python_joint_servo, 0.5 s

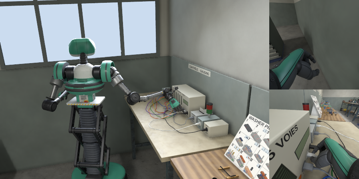R joints -13 36 51 74 -16 -83 130, 101 -819 57, 12 -57 -81, -97 -24 3, 1, tips 14 36 123, 16 58 126, 7 46 62, -10 43 56, -22 42 51. L joints -36 13 0 144 -37 -91 122, 281 365 100, 57 15 -81, 27 -96 2, 13, tips 15 -27 125, 15 -66 125, 6 -43 74, -10 -40 66, -22 -39 60. Torso joints 361. Base. Camera -1769 -698 850, 94 15 -30, 14 -99 -5
right.servo_j([-0.232, 0.621, 0.884, 1.289, -0.285, -1.449, 2.268])
right.gripper.move(0.001)
right.move_thumb(0.014, 0.036, 0.123)
right.move_index(0.016, 0.058, 0.126)
right.move_middle(0.007, 0.046, 0.062)
right.move_ring(-0.010, 0.043, 0.056)
right.move_little(-0.022, 0.042, 0.051)
left.servo_j([-0.632, 0.224, 0.004, 2.512, -0.646, -1.585, 2.128])
left.gripper.move(0.013)
left.move_thumb(0.015, -0.027, 0.125)
left.move_index(0.015, -0.066, 0.125)
left.move_middle(0.006, -0.043, 0.074)
left.move_ring(-0.010, -0.040, 0.066)
left.move_little(-0.022, -0.039, 0.060)
torso.move(0.361)
base.move(0.000, 0.000, 0.000)

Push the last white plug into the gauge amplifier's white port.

right.servo_j([-0.175, 0.657, 0.851, 1.209, -0.309, -1.455, 2.301])
right.gripper.move(0.000)
right.move_thumb(0.023, 0.068, 0.107)
right.move_index(0.024, 0.022, 0.104)
right.move_little(-0.021, 0.041, 0.051)
left.servo_j([-0.625, 0.223, -0.004, 2.510, -0.654, -1.591, 2.126])
left.move_thumb(0.015, -0.027, 0.124)
left.move_ring(-0.010, -0.040, 0.065)
left.move_little(-0.021, -0.039, 0.059)
